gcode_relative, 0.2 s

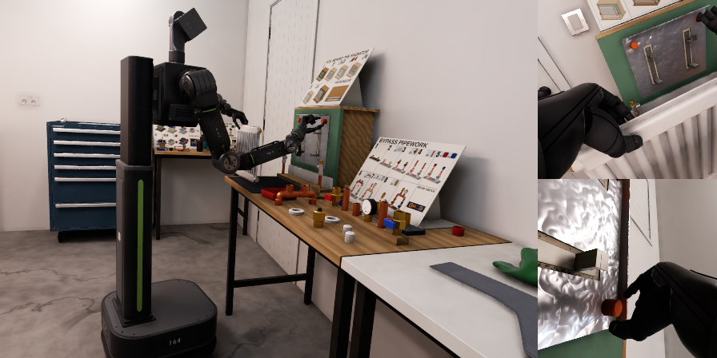R 645 -222 1092, 80 -48 35, 17 75 64, 22, tips 12 16 105, 13 65 106, 5 37 62, -8 34 56, -18 34 49. L 474 197 1042, 13 -45 -89, -95 20 -24, 18, tips 13 -24 105, 17 -55 105, 3 -54 105, -11 -52 102, -23 -53 92. Base. Camera -429 -1475 1078, 54 83 -16, 84 -54 7

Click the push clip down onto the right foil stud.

T1 G91 G1 X8.5 Y-2.2 Z-0.6 A0.0 B0.0 C0.0 S21.1
T2 G91 G1 X0.0 Y0.0 Z0.0 A0.0 B0.0 C0.0 S2.4
M100 (base) -0.4 0.0 0.0
